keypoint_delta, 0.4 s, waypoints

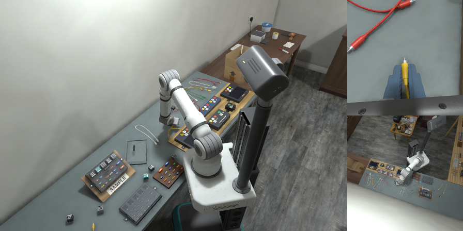R -37 1264 1304, 27 71 65, 93 0 -38, 9. Base. Camera 1279, -3 68 73, 100 4 0

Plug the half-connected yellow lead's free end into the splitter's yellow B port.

R549371517466524474443536473 B500500500
